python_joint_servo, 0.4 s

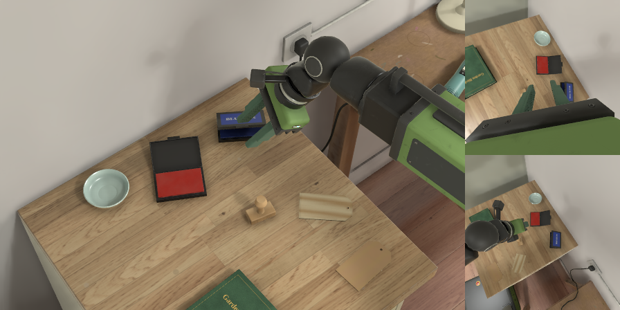R joints 77 49 16 -66 -71, 262 -644 233, 33 -35 -88, -21 -93 29, 39. Torso joints 868. Camera 725 64 1359, -30 -49 -82, -85 52 -1
arm.servo_j([1.345, 0.049, 0.272, -1.146, -1.240])
arm.gripper.move(0.039)
torso.move(0.868)

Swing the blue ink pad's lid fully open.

arm.servo_j([1.501, 0.085, 0.571, -0.973, -1.417])
